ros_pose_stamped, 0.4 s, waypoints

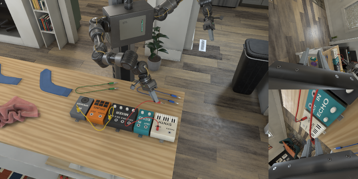R 782 -134 162, 59 24 -77, -78 -5 -62, 12. L 485 468 250, 75 -19 -64, 30 -76 58, 28. Base. Camera 1459 -566 1058, -64 28 -71, 40 92 0
right_pose: {position: {x: 0.7823, y: -0.1339, z: 0.1621}, orientation: {x: -0.708, y: 0.620, z: -0.153, w: 0.303}}
right_gripper: {position: 0.0124}
left_pose: {position: {x: 0.4847, y: 0.4683, z: 0.2503}, orientation: {x: 0.865, y: 0.269, z: 0.363, w: 0.221}}
left_gripper: {position: 0.0284}
base: {forward: 0.0000, left: 0.0000, turn_left: 0.000}

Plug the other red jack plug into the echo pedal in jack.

right_pose: {position: {x: 0.8021, y: -0.1985, z: 0.2085}, orientation: {x: -0.860, y: 0.352, z: -0.326, w: 0.175}}
right_gripper: {position: 0.0000}
left_pose: {position: {x: 0.4847, y: 0.4680, z: 0.2505}, orientation: {x: 0.865, y: 0.268, z: 0.363, w: 0.220}}
